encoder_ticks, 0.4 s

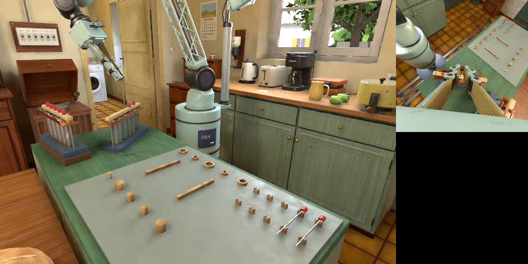R joints 85 19 110 23 79 -148, 204 -492 306, 34 46 -82, 80 -61 0, 12. Torso joints 38. Base. Camera 1318 -637 426, -85 41 -34, 44 90 0
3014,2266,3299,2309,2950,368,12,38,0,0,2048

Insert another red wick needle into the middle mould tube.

3013,2272,3306,2312,2937,363,7,38,0,0,2048
